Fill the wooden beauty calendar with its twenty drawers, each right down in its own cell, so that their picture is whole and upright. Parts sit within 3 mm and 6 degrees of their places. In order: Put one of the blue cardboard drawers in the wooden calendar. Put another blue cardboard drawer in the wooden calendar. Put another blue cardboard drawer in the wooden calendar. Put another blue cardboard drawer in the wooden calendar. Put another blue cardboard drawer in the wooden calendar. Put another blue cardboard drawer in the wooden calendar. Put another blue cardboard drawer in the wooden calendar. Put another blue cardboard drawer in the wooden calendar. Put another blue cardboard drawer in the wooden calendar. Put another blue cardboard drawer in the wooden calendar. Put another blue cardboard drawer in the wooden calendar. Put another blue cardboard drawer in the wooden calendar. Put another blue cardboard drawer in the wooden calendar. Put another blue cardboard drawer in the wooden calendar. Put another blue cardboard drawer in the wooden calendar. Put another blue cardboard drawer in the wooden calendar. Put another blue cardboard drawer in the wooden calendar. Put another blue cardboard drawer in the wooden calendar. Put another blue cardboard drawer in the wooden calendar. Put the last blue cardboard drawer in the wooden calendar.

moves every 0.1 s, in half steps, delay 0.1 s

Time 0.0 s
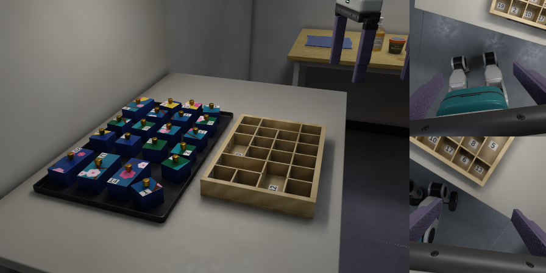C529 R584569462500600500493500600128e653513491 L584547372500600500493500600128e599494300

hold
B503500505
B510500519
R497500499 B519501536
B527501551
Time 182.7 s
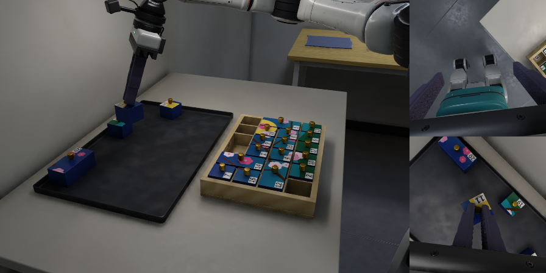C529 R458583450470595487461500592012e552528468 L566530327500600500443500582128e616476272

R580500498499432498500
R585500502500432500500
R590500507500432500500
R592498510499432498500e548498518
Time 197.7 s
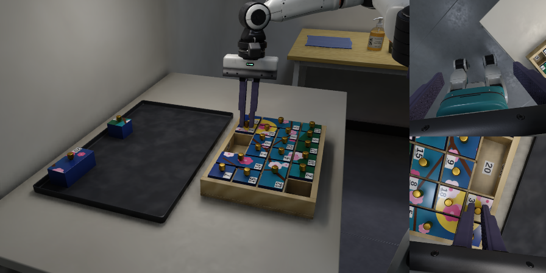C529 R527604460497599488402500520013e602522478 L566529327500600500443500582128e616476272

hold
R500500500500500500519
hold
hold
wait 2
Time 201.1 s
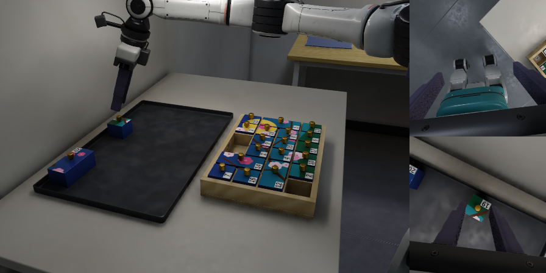C529 R442596473468595501504500600044e537535457 L566529327500600500443500582128e616476272

R500500500
hold
R501502502500500500488
R500516500
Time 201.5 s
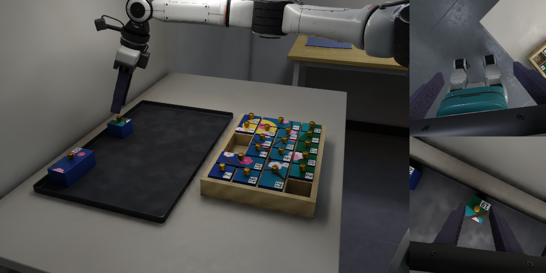C529 R441596473468595501503500600044e537535457 L566529327500600500443500582128e616476272

R502532499
R502538499
R500534500
R500522500
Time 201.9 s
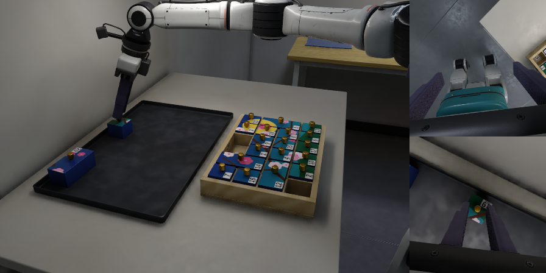C529 R442603473468595501503500600032e537536457 L566529327500600500443500582128e616476272

hold
hold
R500498500500500500468
hold
hold
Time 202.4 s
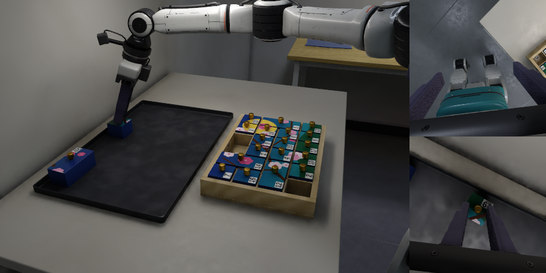C529 R442605473468595501503500600032e537536457 L566529327500600500443500582128e616476272

hold
hold
hold
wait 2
R499484498
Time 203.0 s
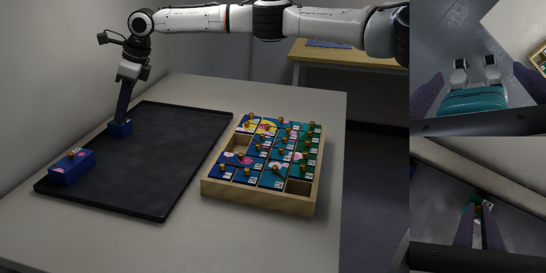C529 R442605473468595501503500600012e537536457 L566529327500600500443500582128e616476272

R501464497
R503434496
R506416490500494500500
R515422465500478500500
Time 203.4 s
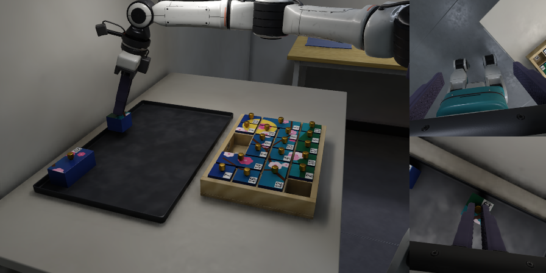C529 R442594472468595501503500600012e538534458 L566529327500600500443500582128e616476272

R526440438500460500500
R541464419500448500500
R550484407498442501500
R560496404497438499500
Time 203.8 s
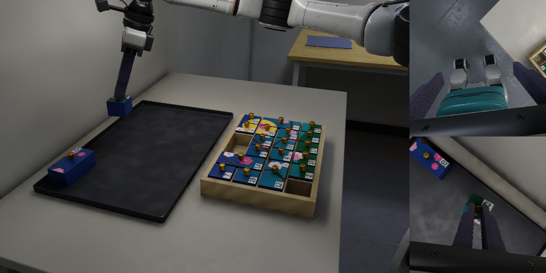C529 R449583458468594492472499596012e546530464 L566529327500600500443500582128e616476272

R566500406499436498500e531494524
R569502409499436498500
R571502412497438499500
R577502416499438498500
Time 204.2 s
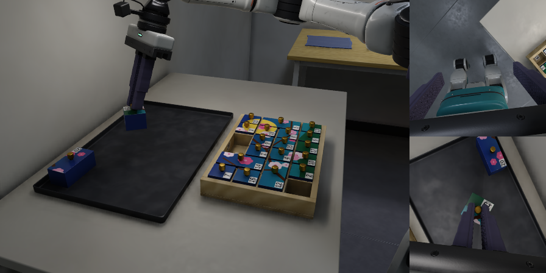C529 R463583438475594479432499573012e553528469 L566529327500600500443500582128e616476272

R579502419499436498500
R582502424499436498500
R587502429498436496500
R589500437499436498500e510502506
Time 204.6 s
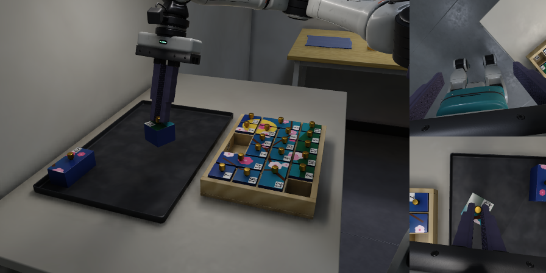C529 R480583421488595470406499534012e557527471 L566529327500600500443500582128e616476272

R589500441499436498500e510506506
R589500446499438498500
R592502451499436498500
R591502458499436498500
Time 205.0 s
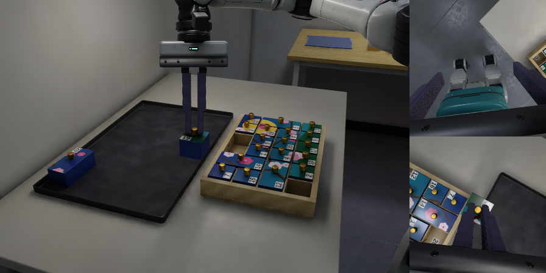C529 R500583409504595468401499486012e559527472 L566529327500600500443500582128e616475272

R589500464499436498500
R585500468499436498500
R582500472499434498500
R579500478500434500500
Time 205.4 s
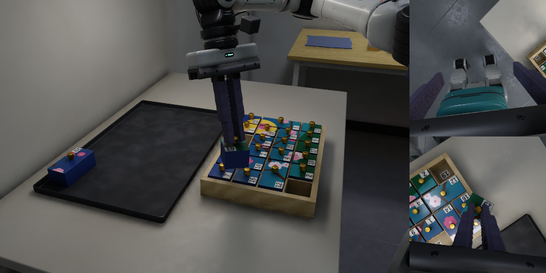C529 R519583401518595474419499441012e558527472 L566529327500600500443500582128e616475272

R577500484500436500500
R572500486499436498500
R565500490501434497500
R560500493502436499500
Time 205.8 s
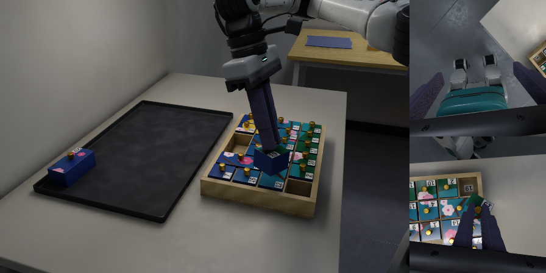C529 R535583397529595486457499410012e554528470 L566529327500600500443500582128e616475272

R552504495500440500500
R538520495499452498500
R526538498499466498500
R513544500499482498500
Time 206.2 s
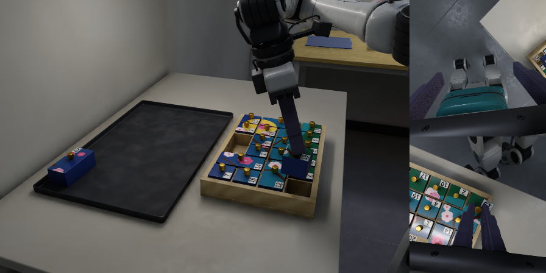C529 R545586396532595499497500400012e549529467 L566529327500600500443500582128e616475272

R503538501500494500500
R500522500
hold
hold
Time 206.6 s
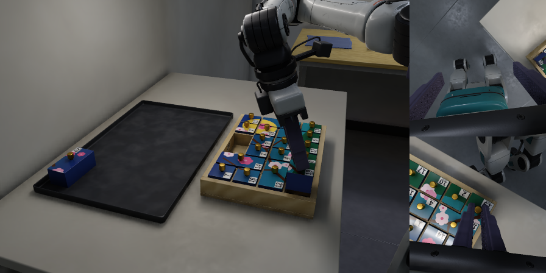C529 R546593396533595501503500400012e549530467 L566529327500600500443500582128e616475272

hold
R500502500
R498508501
R498510501
R500510500
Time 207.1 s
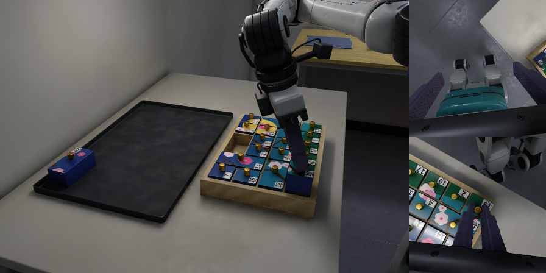C529 R546594396532595501502500400012e549530467 L566529327500600500443500582128e616475272

R500512500
R500512500
R500510500
R500510500
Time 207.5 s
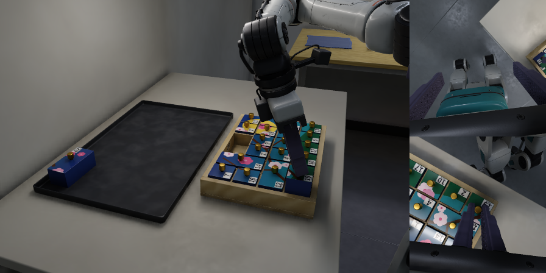C529 R546596396532595501502500400012e549530467 L566529327500600500443500582128e616475272

R500510500
R500510500
R500512500
R500512500
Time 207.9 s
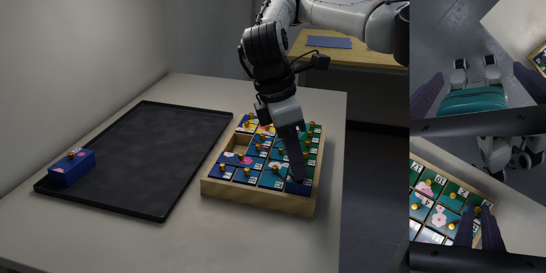C529 R546599396533595501502500400012e549530467 L566529327500600500443500582128e616475272

R500510500
R500510500
R500510500
R500510500
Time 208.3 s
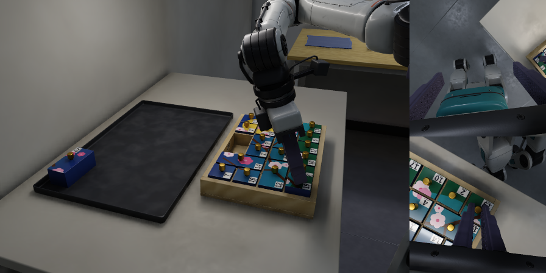C529 R546601396532595501502500400012e549530466 L566529327500600500443500582128e616475272

R500512500
R500512500
R500508500498500501500
hold
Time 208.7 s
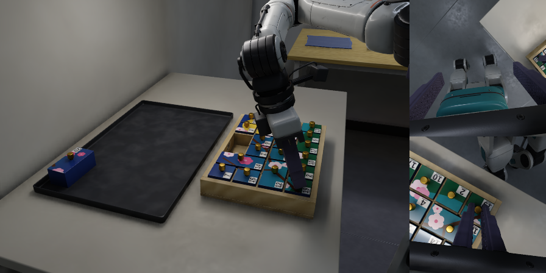C529 R546603396533595501502500400012e549530466 L566529327500600500443500582128e616475272

hold
R500500500500500500500
hold
hold
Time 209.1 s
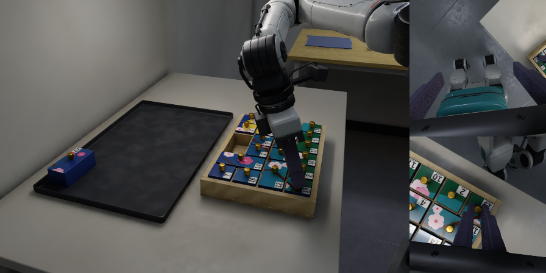C529 R546603396532595501502500400012e549530467 L566529327500600500443500582128e616476272

hold
R500500500500500500520
hold
hold
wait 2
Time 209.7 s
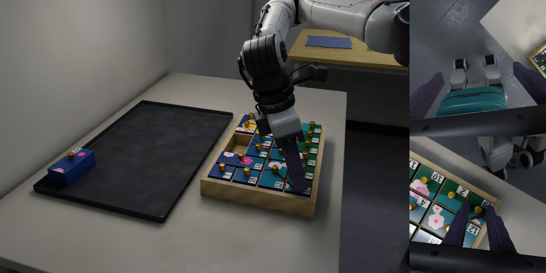C529 R546603396532595501502500400032e549530467 L566529327500600500443500582128e616475272

R500488500
R499474498
R489456501499500503500
R476444506500500504512
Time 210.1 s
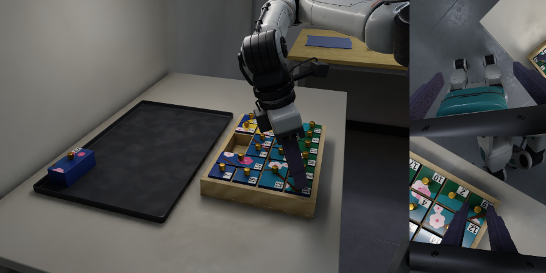C529 R546599396532595500502500400032e549529467 L566529327500600500443500582128e616475272

R446452513500500509500
R416470520499500512500
R399486522500500513500
R392498523500500518500
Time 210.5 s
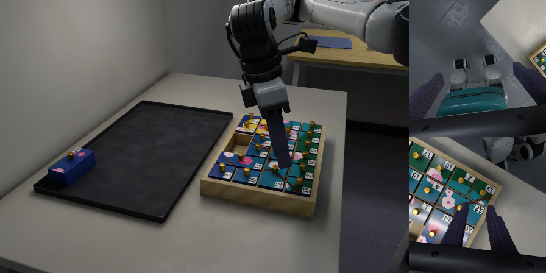C529 R532590400525597500502499400044e549529466 L566529327500600500443500582128e616475272

R391502524500500518500
R389502525500500518500
R389502525500500518500
R389502525501500520500
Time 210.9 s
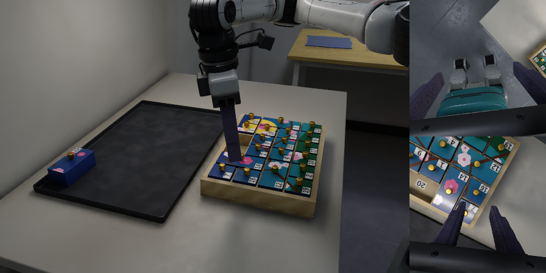C529 R508590405513599500502499400044e545531464 L566529327500600500443500582128e616475272

R389502525500500521500
R388502524500500521500
R388502524501500520500
R388502524501500520500
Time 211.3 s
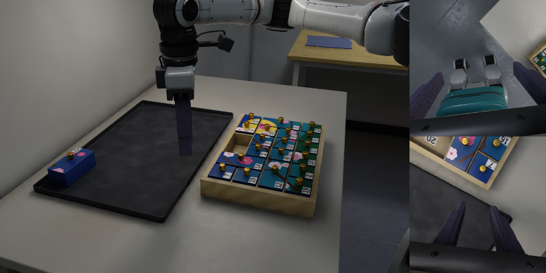C529 R487590410502600499502499400044e541532461 L566529327500600500443500582128e616475272

R388500524500500521500
R389500525500500521500
R389500525501500520500e470504469
R388500524501500520500
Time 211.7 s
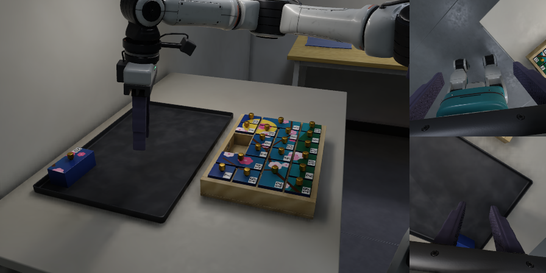C529 R461590416487599499502499400044e533535453 L566529327500600500443500582128e616475272

R386498524501500520500
R388500524501500520500
R392506523500500521500
R400514521500500518500
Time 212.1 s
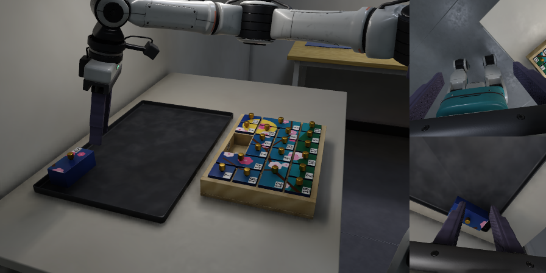C529 R437590421475597499502499400044e524536441 L566529327500600500443500582128e616475272

R429524515501500515500
R461530507
R482522505
R494508501
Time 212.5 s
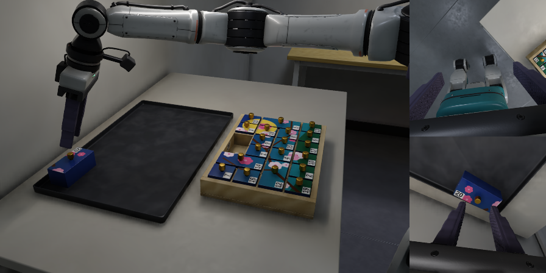C529 R425595424468595499502499400044e521538433 L566529327500600500443500582128e616475272

hold
hold
R499510498501500502488
R499522498
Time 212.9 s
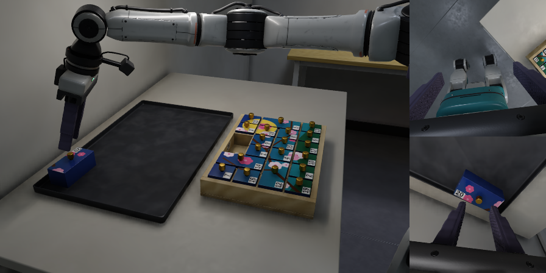C529 R424596424467594499502500400044e521538434 L566529327500600500443500582128e616475272

R499532498
R499536498
R501530497
R500520500
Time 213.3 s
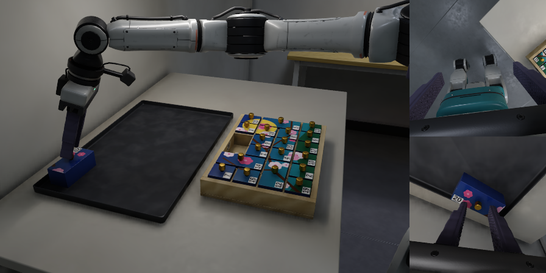C529 R424603424467594500502500400033e521541434 L566529327500600500443500582128e616475272

R500510500
hold
R500500500
R500500500500500500468
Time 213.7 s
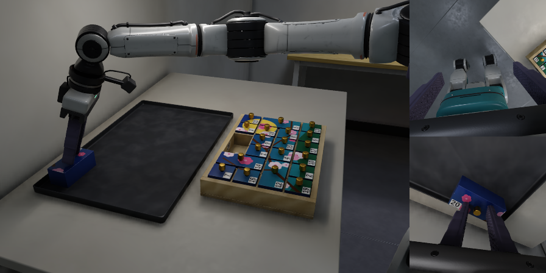C529 R424605424467594499502500400032e521542434 L566529327500600500443500582128e616475272

hold
hold
hold
hold
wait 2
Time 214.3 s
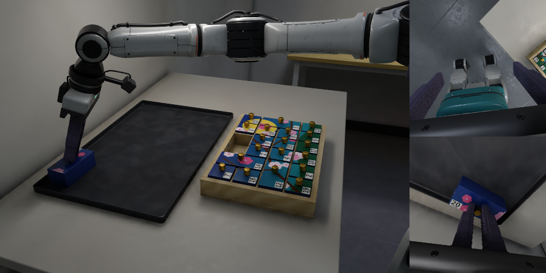C529 R424605424467594499502500400013e521542434 L566529327500600500443500582128e616475272

hold
R501482502
R501460502
R502430504499502498500
R506412506499508498500
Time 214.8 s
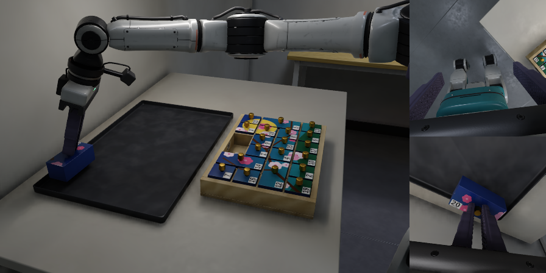C529 R424596424467594499502500400013e521539434 L566529327500600500443500582128e616475272

R517420523502526499500
R529440541502544499500
R542466553500556500500e524488546
R552486556500564500500e529492550
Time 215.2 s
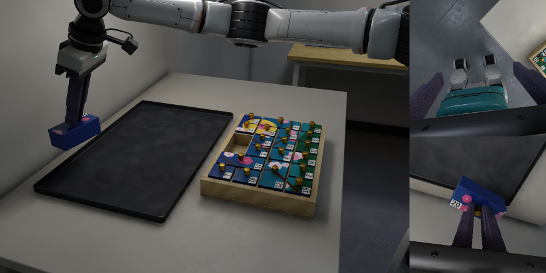C529 R430583432469594509472500404013e524534440 L566529327500600500443500582128e616475272

R560498557500566500500
R565500554499566498500
R570502551499566498500
R575500546500566500500
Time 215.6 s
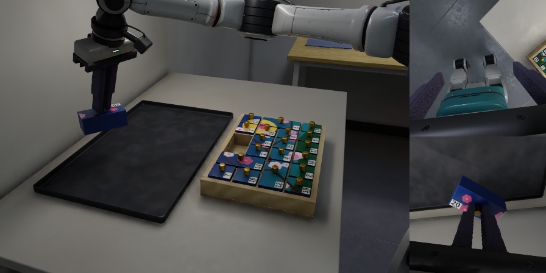C529 R444582444477594523430500429013e530534450 L566529327500600500443500582128e616475272

R578500540500566500500
R581500536499568498500
R584500530499568498500
R587498524499566498500
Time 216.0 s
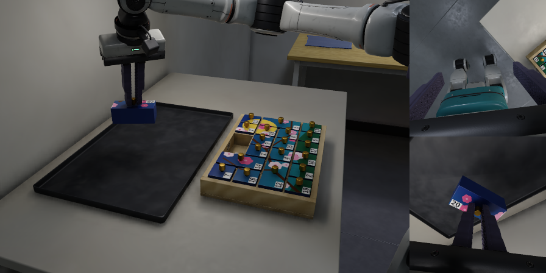C529 R462583452490594532404500471013e537533457 L566529327500600500443500582128e616475272

R588500516499566498500
R588500512499566498500
R587500506499566498500
R586500500499568498500
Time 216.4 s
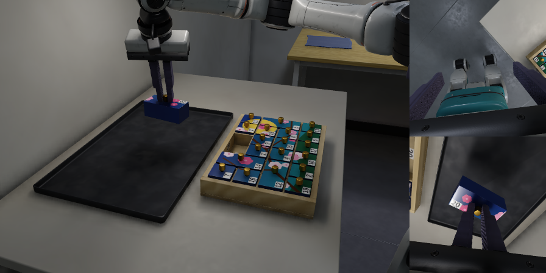C529 R481582455506594532402500520013e544531463 L566529327500600500443500582128e616475272

R587500492499568498500
R584500487499566498500
R580500480500566500500
R575500476497568499500
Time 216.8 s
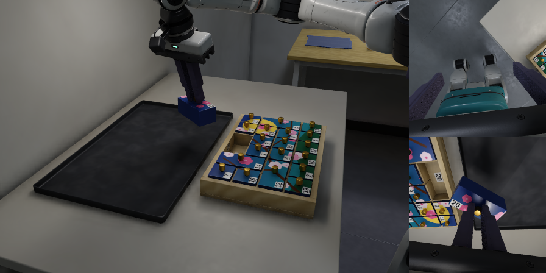C529 R499582452521594526424499565013e552528468 L566529327500600500443500582128e616475272

R571500471497568499500
R567500469497568499500e538468516
R561500465499566498500e539454513
R551504464499562498500e536448508
